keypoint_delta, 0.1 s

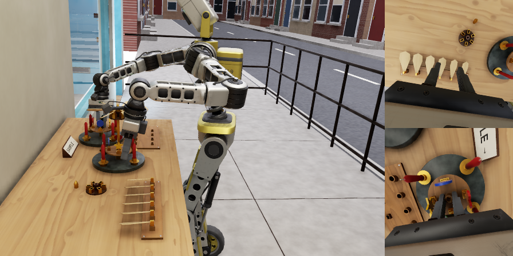R -396 537 1538, 1 98 -19, -99 0 -10, 17. L -187 439 1005, -21 98 -2, -6 1 100, 40. Base. Camera 610, 2 33 95, 100 -5 0

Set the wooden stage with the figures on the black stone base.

R500504500482499499516500502 L500500500 B500500500
